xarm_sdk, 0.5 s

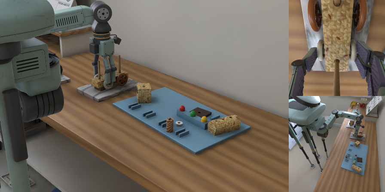R 608 274 65, 0 0 -100, 9 -100 0, 72. Base. Camera -169 -967 632, 56 72 -41, 79 -62 1
arm.set_servo_cartesian([607.6, 273.7, 65.1, -179.9, -0.1, 5.1])
arm.set_gripper_position(508)
base.move(0.0, 0.0, 0.0)

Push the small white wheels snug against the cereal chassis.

arm.set_servo_cartesian([620.1, 274.6, 64.1, -179.9, 0.0, 5.1])
arm.set_gripper_position(692)
